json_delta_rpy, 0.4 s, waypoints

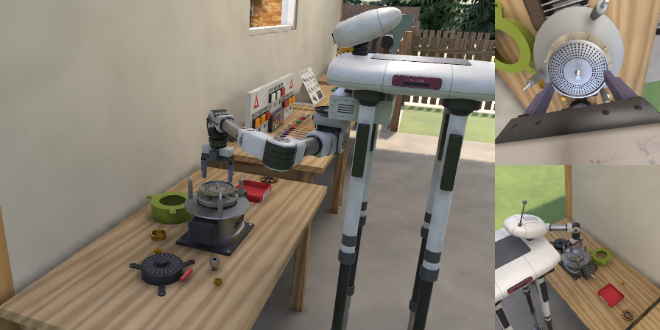R 624 137 243, 1 1 -100, -100 -1 -1, 94. Base. Camera -17 1576 850, 32 -89 -33, -94 -35 3

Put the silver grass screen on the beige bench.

{"arm": {"position": {"x": -1.2, "y": -0.9, "z": -7.8}, "rotation": {"roll": -0.8, "pitch": 0.1, "yaw": 0.5}}, "base": {"forward": 0.0, "left": -0.2, "turn_left": 0.0}}
